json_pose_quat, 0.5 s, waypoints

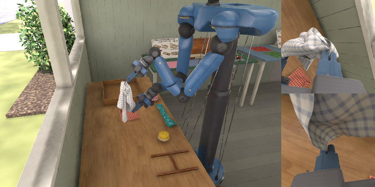R 532 35 208, 80 25 -54, 44 -86 25, 2. L 555 52 445, 72 0 -69, 58 -55 60, 2. Base. Camera 700 1114 929, -18 -86 -48, -98 21 -2
{"right": {"position": [0.532, 0.035, 0.208], "rotation": [0.002, -0.837, -0.261, -0.481], "gripper": 0.002}, "left": {"position": [0.555, 0.052, 0.445], "rotation": [0.187, 0.810, 0.436, 0.346], "gripper": 0.002}, "base": [0.000, 0.000, 0.000]}

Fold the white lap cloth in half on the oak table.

{"right": {"position": [0.507, 0.009, 0.227], "rotation": [-0.064, -0.818, -0.338, -0.462], "gripper": 0.003}, "left": {"position": [0.553, 0.070, 0.437], "rotation": [0.234, 0.742, 0.539, 0.324], "gripper": 0.004}}
